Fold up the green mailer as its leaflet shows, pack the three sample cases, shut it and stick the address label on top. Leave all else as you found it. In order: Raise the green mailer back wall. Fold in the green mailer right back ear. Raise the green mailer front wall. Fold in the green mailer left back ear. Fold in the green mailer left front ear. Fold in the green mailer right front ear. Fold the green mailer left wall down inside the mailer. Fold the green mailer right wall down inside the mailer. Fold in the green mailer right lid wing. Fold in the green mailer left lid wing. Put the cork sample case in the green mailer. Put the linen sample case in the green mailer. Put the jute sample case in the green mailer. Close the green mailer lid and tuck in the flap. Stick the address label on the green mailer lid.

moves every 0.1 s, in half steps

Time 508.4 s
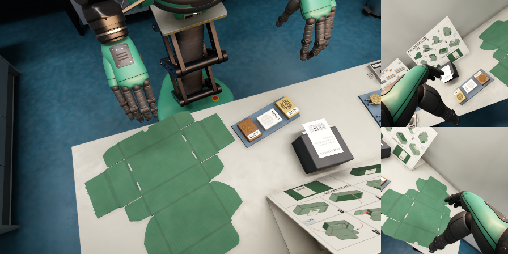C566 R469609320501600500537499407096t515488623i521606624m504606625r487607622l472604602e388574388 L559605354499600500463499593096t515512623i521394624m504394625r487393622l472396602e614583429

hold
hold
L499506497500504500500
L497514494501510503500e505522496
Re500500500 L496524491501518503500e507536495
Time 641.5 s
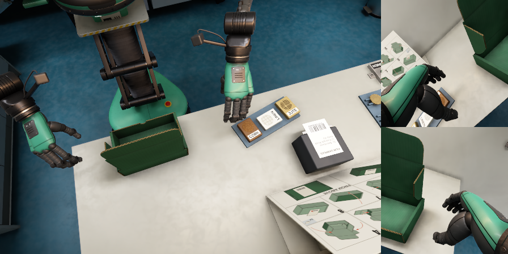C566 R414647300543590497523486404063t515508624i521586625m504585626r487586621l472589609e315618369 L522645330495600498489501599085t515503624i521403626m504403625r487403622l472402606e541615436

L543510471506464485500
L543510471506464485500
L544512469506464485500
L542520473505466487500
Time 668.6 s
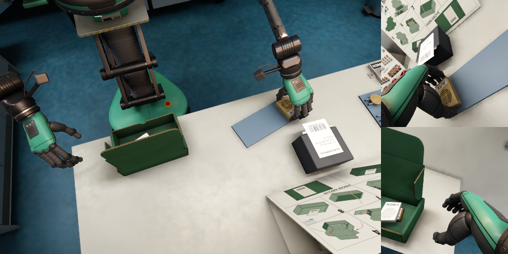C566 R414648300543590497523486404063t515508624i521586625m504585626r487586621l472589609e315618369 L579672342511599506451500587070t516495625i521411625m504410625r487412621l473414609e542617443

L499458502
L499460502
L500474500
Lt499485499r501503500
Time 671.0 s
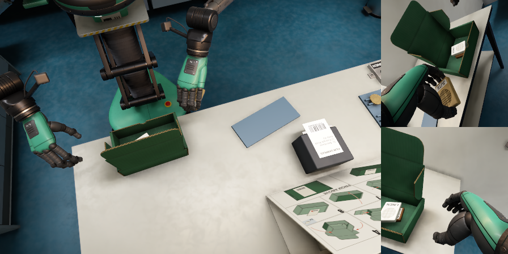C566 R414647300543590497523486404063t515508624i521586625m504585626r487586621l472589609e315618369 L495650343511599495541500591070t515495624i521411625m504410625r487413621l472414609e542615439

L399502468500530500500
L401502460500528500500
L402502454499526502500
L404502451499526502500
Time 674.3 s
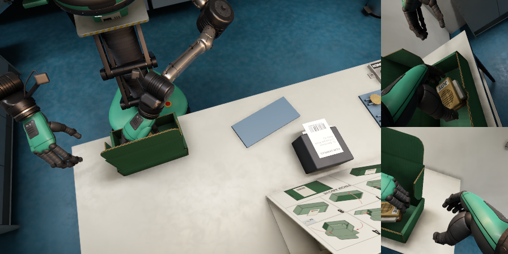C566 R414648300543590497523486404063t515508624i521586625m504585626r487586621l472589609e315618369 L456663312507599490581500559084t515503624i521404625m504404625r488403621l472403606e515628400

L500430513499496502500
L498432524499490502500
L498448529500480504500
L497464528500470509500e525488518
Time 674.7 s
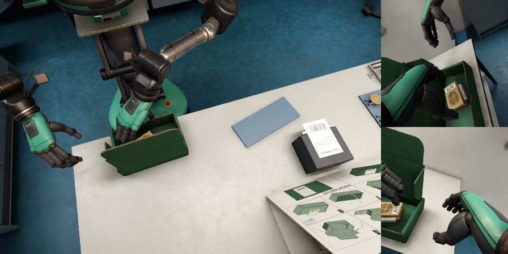C566 R414647300543590497523486404063t515508624i521586625m504585626r487586621l472589609e315618369 L456651316506599491574502567084t515503624i521404625m504404625r488403621l472403606e519624401

L498474529500466509500e524492519
L499474527500468509500
L498484517502480505500
L499494506
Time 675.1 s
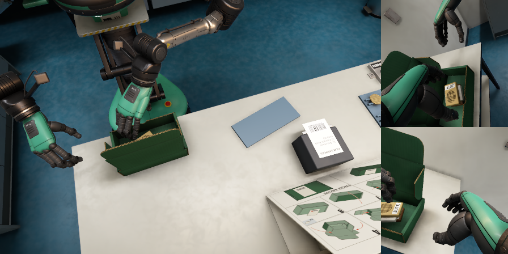C566 R414647300543590497523486404063t515508624i521586625m504585626r487586621l472589609e315618369 L455647321502600492560505580084t515503624i521404625m504404625r488403621l472403606e523623404

hold
L501500498500500500500
R505500498500502500500 L500498500t500497500i500503500m500503500r500504500l500502501
R540506485504508497500 L500492500497494501500t500491500i500509500m500508500r500509500l500507503
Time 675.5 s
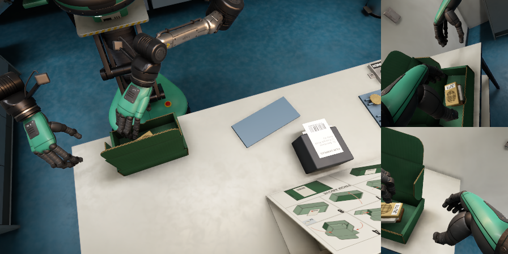C566 R414648300543590497522486403063t515508624i521586625m504585626r487586621l472589609e315618369 L455647321502600492560505580083t515502624i521405625m504404625r488404621l472404606e523623404

R577514471507514495500e571528452 L503484499496488503500t500488500i500512500m500512500r500513500l500510503
R595518462508518493500 L505480498498484504500t499488500i500512500m500512500r500513500l500511502
R592520463508518493500 L505480498498484504500t500488500i500512500m500512500r500512500l500512500
R568524475505514496500 L501480498498484504500t500489500i500511500m500512500r500510500l500511500
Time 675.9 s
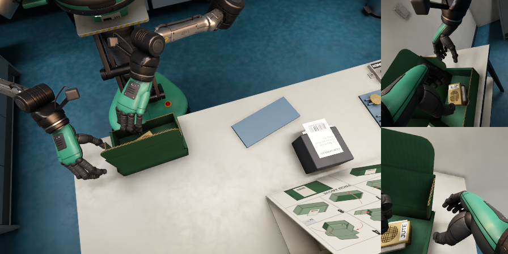C566 R433652292547588498509493401063t515508624i521586625m504585626r487586621l472589609e332624359 L456643320501599490550508586049t515486624i521422625m504421625r488422621l473420609e523622404

R539526487503508499500 L501478498496484503500t500491500i500505500m500505500r500505500l500504500
R516526495501504498500 L500478500496484503500t500498500i500503500m500504500r500503500l500503500
R504526500 L502478501496484503500t500498500
R500524500 L503478499498484504500t500498500i500503500
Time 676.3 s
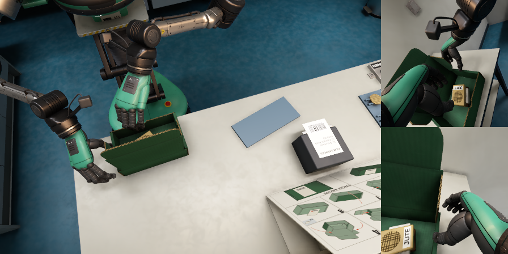C566 R437657291548588497507493400063t516508624i521586625m504585626r487586621l472589609e337628357 L456638320500599488539511591039t515480624i521427625m504427625r488426621l473425609e523621404

R497526501 L504480497497484505500t500499500i500501500
R500530500 L502480496495484504500t500499500
R502534501t497500500 L503482495498484504500
R504534500t495500500 L504482493498484504500
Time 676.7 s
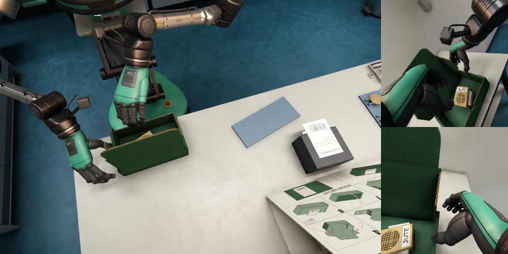C566 R436657291548587498507494400063t519508624i521586625m504585626r487586621l472589609e337628358 L456634320499599486528514595037t515479624i521428625m504427625r488426621l473425609e523620403

Rt494500500 L506482494498484504500
Rt492500501 L506480494498486504500
Rt491500501 L504478493496486503500
L502470488496482503500
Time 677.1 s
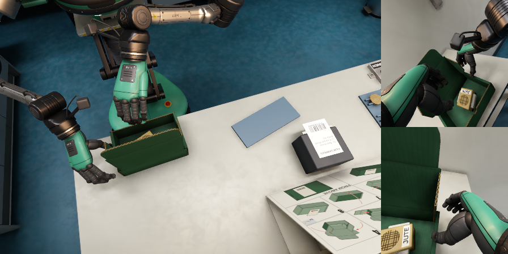C566 R436657291549587499507495400063t519508625i521586625m504585626r487586621l472589609e337628358 L457629319498599483516517597037t515479624i521428625m504427625r488426621l473425609e522619402

Rt490500500 L499460481495478502500
L496450473490472502500
Rt489499500 L493442467488466501500
Rt489499499 L491436461487464500500
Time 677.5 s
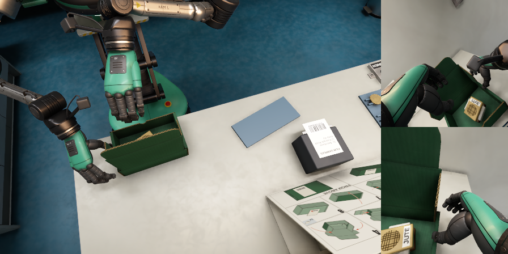C566 R436657291549587499507495400063t518508625i521586625m504585626r487586621l472589609e337628358 L456617314502597476495524597037t515479624i521428625m504427625r488426621l473425609e517615396

Rt489499499 L491434457488464498500e457454457
Rt488499499 L502446442488468498500e457456461
L511462429489474499500t500497500i500503500m500503500r500502500l500502500e460466469
Rt487499499 L519486422492482498500t500495500i500505500m500505500r500504500l500505500e467480478
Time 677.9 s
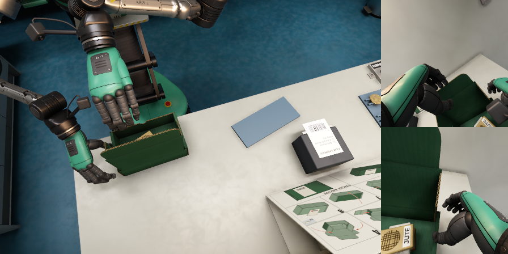C566 R436657291549587499507495400063t517508624i521586625m504585626r487586621l472589609e337628357 L456607301509595469474532591034t515478624i521429625m504429625r488428621l473426609e508606387

L523504428494488499500t500495500i500505500m500505500r500504500
Rt487499499 L518524450496494498500t500498500i500501500m500501500r500504500l500504500
L509536475t500493498i500504499m500502499r500503500
Rt486499500 L504542488t500498500i500501500m500501500
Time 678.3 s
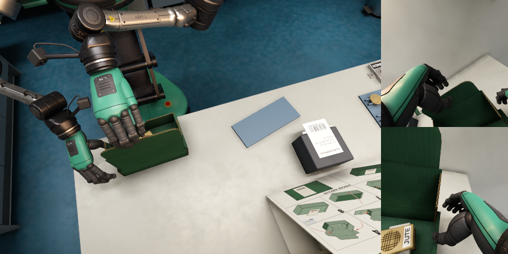C566 R437657291549587499507495400063t517508624i521586625m504585626r487586621l472589609e337628357 L459612293511594468471534590023t515471624i521434625m504433625r488432621l473431609e504606385

L503540495t500494499i500504500m500502500
Rt486499499 L503528495t501491498i500505499m500503500
R500534500 Lt500502500i500499500m500501500
Rt486498498 L500504496m500499500
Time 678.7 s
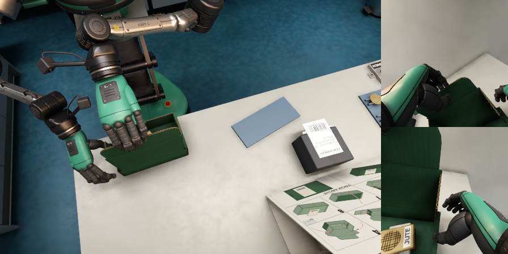C566 R437657291549587499507495400063t516508625i521586625m504585626r487586621l472589609e337628357 L459616293511594468471534589018t516468623i521436625m504435625r488433621l473431609e505609386

Lt499507502
Rt485498499
hold
L501502494
Rt485498498 L503504490
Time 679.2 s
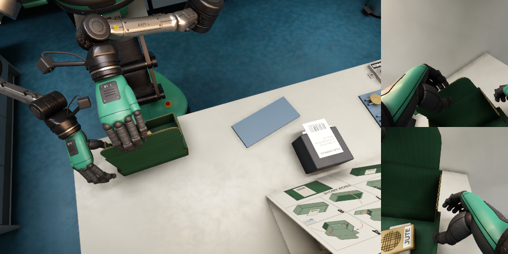C566 R437657291549587499507495400063t516508625i521586625m504585626r487586621l472589609e337628357 L459616293511594468471534590025t515473625i521434625m504433625r488433621l473431609e505609386

hold
L501504494
hold
Rt484498499
Lt500495500i500503500m500503500r500503500l500503500
Lt500493500i500505500m500505500r500504500l500505500
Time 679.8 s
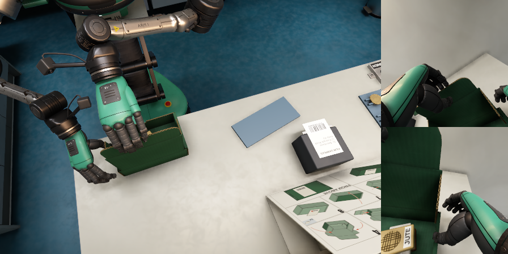C566 R437657291549587499507495400063t516508625i521586625m504585626r487586621l472589609e338628357 L459616293511594468471534590023t515472625i521434625m504434625r488434621l473432609e505609386

Rt484498498 L500502496498500499500r500504500l500505500
Lt500494500i500505500m500505500r500504500l500505500
Lt500495500i500505500m500505500r500504500l500505500
L500504496499500502500t500495500i500505500m500505500r500504500l500505500
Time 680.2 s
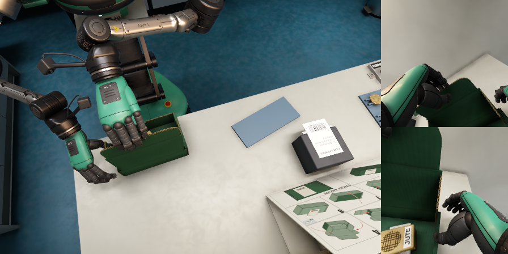C566 R437657291549587499507495400063t515508624i521586625m504585626r487586621l472589609e338628357 L459616293511594467472535589009t515464625i521441625m504440625r488439621l473438609e505609386

L500504496497500501500t500495500i500505500m500505500r500504500l500505500
Rt484497498 Lt500494500i500505500m500505500r500504500l500505500
Lt500497500i500506500m500505500r500504500l500505500
L503502495t501491497i500504499m500502499r500507500l500505500
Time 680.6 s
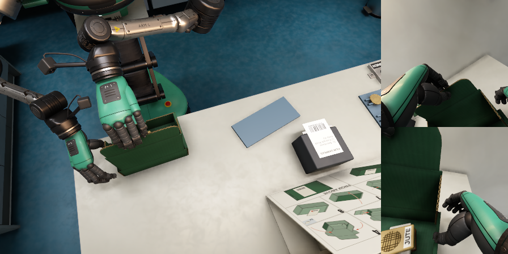C566 R437657291549587499507495400063t515508624i521586625m504585626r487586621l472589609e338628357 L459616293511593465472537589001t515461626i521445626m504445626r488443622l473445609e505610386

L502504496496500498500t502477490i499510495m501505497r500502499
Rt485497498 L500508504481500492500t504465482i499516492m501507495r500504498
L496510512469498490500t505464480i499517491m501508495r501506497l501503499
L496512516463498489500t504466481m500509495r501506498e527524521
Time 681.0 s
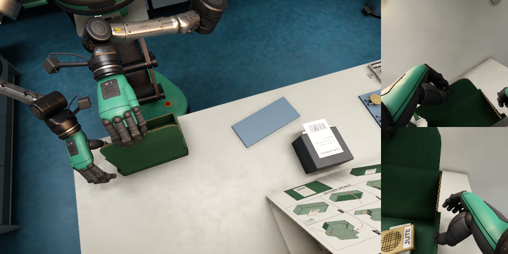C566 R437657291549587499507495400063t515508624i521586625m504585626r487586621l472589609e338628357 L459617294515588454473548584000t516458624i523446625m505445625r487444622l473446610e508613389

L495514513463500489500t504467482e524522522
L495516513464500487500e520526522
L496518512461498488500l500505498e515528519
Rt486496499 L496522512461498488500
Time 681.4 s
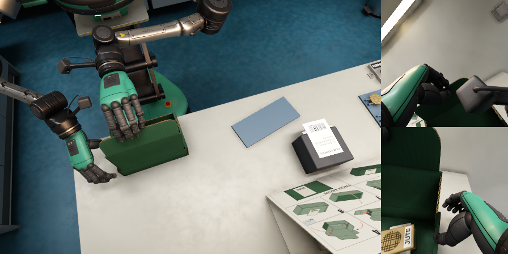C566 R437657291549587498507495400063t515508624i521586625m504585626r487586621l472589609e338628358 L458617297521573435479568570000t516458624i524446625m504445625r488444622l473445610e513617393

L497526510463498489500
L497534510463498489500
L496540507463498489500
L497548505463498489500t503468483i495519491r501507497l501506498
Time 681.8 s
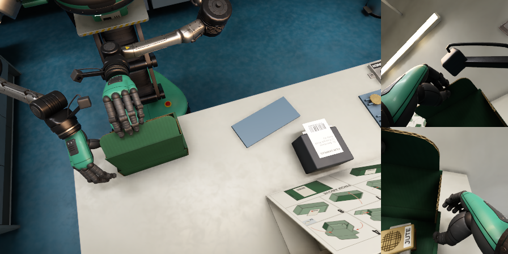C566 R437657291549587498507494400062t515509624i521586625m504585626r487586621l472589609e338628357 L457620300527550418485587548000t516458624i524446625m504445625r488444622l473445610e514624396

Rt486495499 L500554500463500489500e489530508
L501562494463500489500e485530503
Rt487495499 L503562490464500490500e478530499
L502556488471500491500
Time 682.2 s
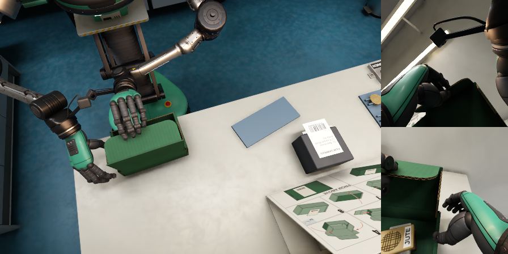C566 R437657291549587498507495400062t516508625i521586625m504585626r487586621l472589609e338628357 L456630301530520407495598519000t516458624i524446625m504446624r488446621l473450609e511630397

L504542484480500496500r500504498l501500500
Rt487495498 L504530484492500498500
L504516488502500501500
L500498500519500508500
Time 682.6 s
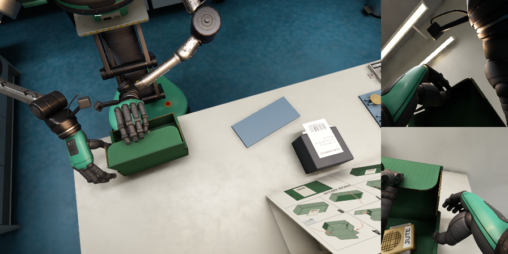C566 R437657291549587498507495400063t516508624i521586625m504585626r487586621l472589609e338628357 L457634300531510405497600509000t516459624i523446625m504445624r488446621l474450608e508632397

Rt488494499 L496482512533500511500
L495472518539500512500
L494472515536500513500t502475489i497513494m501506498r500502499l499500500e521478502
L496480507529500509500t500492498i499504499m500501500r500501500l499500500
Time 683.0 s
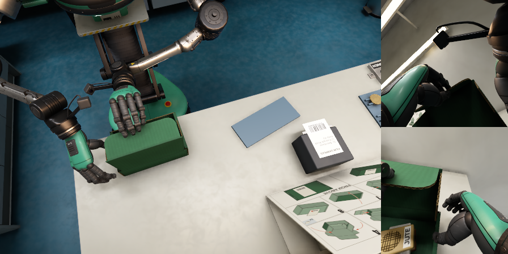C566 R437657291549587498507495400063t516508624i521586625m504585626r487586621l472589609e338628357 L455629304529533410490594532000t516459625i523447625m504446624r488446621l474450608e513629398

L499488502521500507500t500501500i500499500m500499500r500499500l500499500
L501494498513500505500i500498500m500498500r500498500l501498500
Rt488495499 L500496496510500503500t500501499i500498500m500497500r500497500l501497500
L500498496510500503500t500501499i501498500m500497500r500497500l500497500
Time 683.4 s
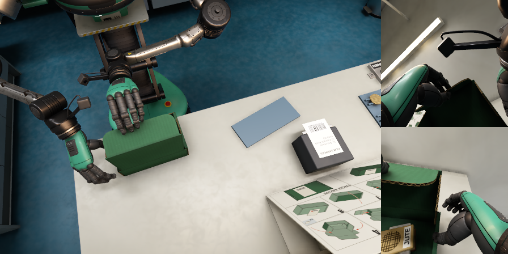C566 R437657291549587499507495400063t516507624i521586625m504585626r487586621l472589609e337628357 L455627305527544414487590542002t516461625i523445625m504444624r488445621l474448608e514627398

L500498496510500503500t500508499i500494500m500493500r500494500l499492500
L502500496508500502500t500512500i499487500m500489501r500490500l499487501
L503498495507500504500i499487500r500492501l500491501
L503498495507500504500i497491500m500496501r500495501l499491500
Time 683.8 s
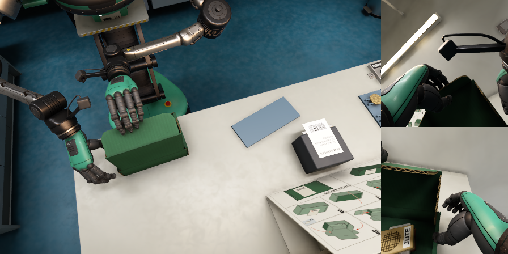C566 R437657291549587499507495400063t516507624i521586625m504585626r487586621l472589609e337628357 L455626305526550417485587548024t516471624i523432625m504433625r487435621l473436609e514627398

L500498496508500502500t499502500i498500500
Rt488496499 Li499504500m500501500
hold
hold
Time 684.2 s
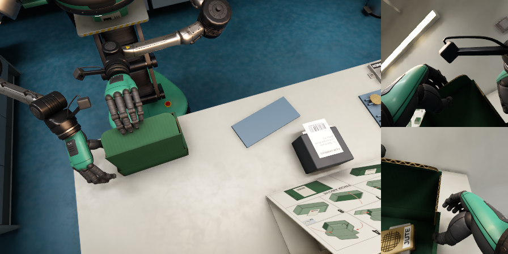C566 R437657291549587499507495400063t516508624i521586625m504585626r487586621l472589609e337628357 L455626305526553419484585550025t515473624i521433625m504433626r487433622l472431609e514626398

L498494508508500502500t500504500i500497500m500497500r500496500l500496500
L493488521517500507500t500507500i500493500m500493500r500493500l500493500
L491484525521500507500
L493484521521500507500t500501500i500498500m500498500r500498500l500498500e499484493
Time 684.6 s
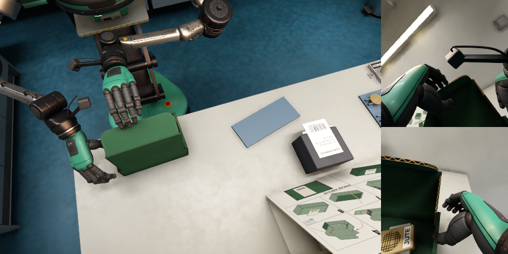C566 R437657291549587499507495400063t516508624i521586625m504585626r487586621l472589609e337628357 L454624309524559423482580557035t515478624i521428625m504428626r487428622l472426609e514625397

L496480512523500508500t500503500i500497500m500497500r500497500l500497500e498480490
L501476498527500510500r500497500e497480489
L507472483529502513500e496478486
L513468471532504517500
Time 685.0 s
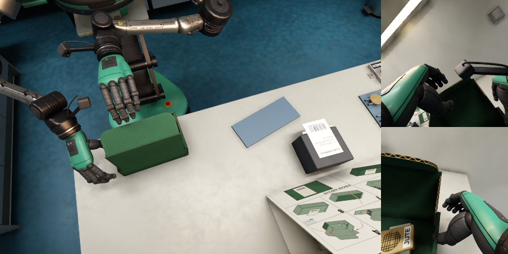C566 R437657291549587498507495400063t516508624i521586625m504585626r487586621l472589609e338628358 L453619311519575437477566572042t515481624i521425625m504424626r487424622l472422609e514621395

L517470459535506519500
L520474450535506519500
L524490438534504521500
L526504430531504519500
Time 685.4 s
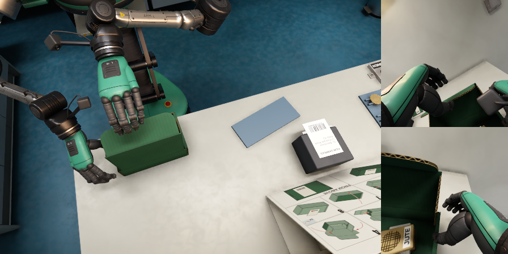C566 R437657291549587499507495400063t516508624i521586625m504585626r487586621l472589609e337628357 L457614302505591458472542586042t515482624i521424625m504424626r487424622l472422609e510616391

L516510449518502512500
L507506479507500504500
Rt489497499 L503504495
hold
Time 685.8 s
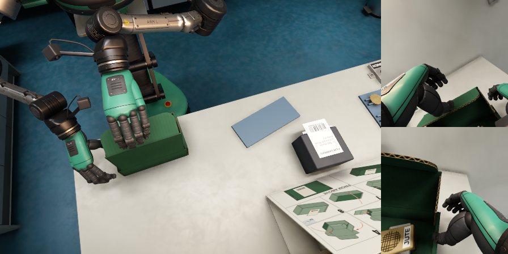C566 R437657291549587499507495400063t516507624i521586625m504585626r487586621l472589609e337628357 L459615296500594466471532590042t515482624i521424625m504424626r487424622l472422609e507614389

hold
hold
hold
L500506496
Rt488497499
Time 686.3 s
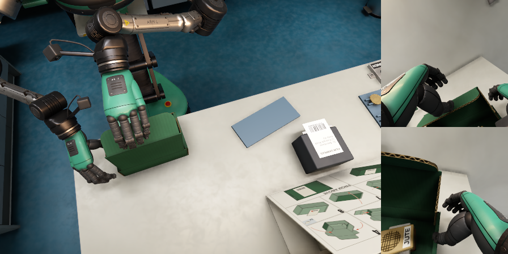C566 R437657291549587499507495400063t517508624i521586625m504585626r487586621l472589609e337628357 L459616296500594466471533590042t515482624i521424625m504424626r487424622l472422609e508614389

hold
hold
L504514488507500504500
L507528483515500506500e494494494
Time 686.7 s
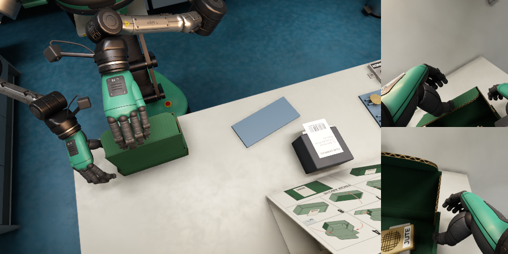C566 R437657291549587499507495400063t516508624i521586625m504585626r487586621l472589609e337628357 L459617296500595467471531590042t515482624i521424625m504424626r487424622l472422609e507614389

L503540490523500508500
L499544502526500507500
L499548506528500508500
L499550506527500510500t500501500
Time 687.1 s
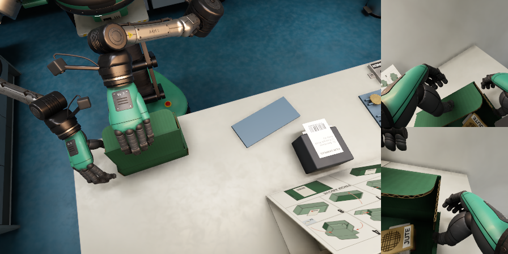C566 R437657291549587499507495400063t516508624i521586625m504585626r487586621l472589609e337628357 L459625297494599485470513594042t515481624i521424625m504424626r487424622l472422609e505614387

Rt488497499 L498550504521500507500
L500546504513500505500t500501501
L497540514502500501500
Rt488497499 L492536528490500497500
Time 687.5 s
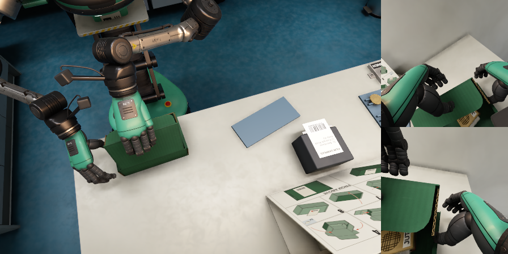C566 R437657291549587499507495400063t517508624i521586625m504585626r487586621l472589609e337628357 L457633300490599494469502595044t515484625i521424625m504424626r487424622l472422609e504618388

L489540537481500492500t500499500
L486544543473500490500
L486550543472500489500e536540542
L486554543472500489500e532538542
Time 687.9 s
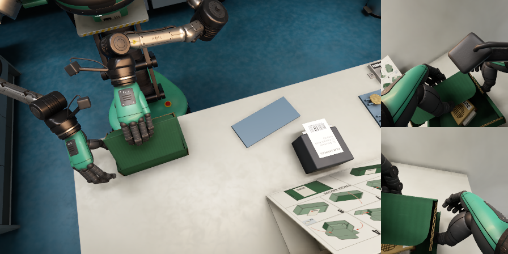C566 R437657291549587499507495400063t516508624i521586625m504585626r487586621l472589609e337628357 L455640309496597478470520593044t515483625i521424625m504424626r487424622l472422609e511626395

L488556535472500489500e524538540
L489556528472500492500t499498499i499501500e518536539
L493552521474500493500m500502499
L494546515479500493500m500502499l500501500
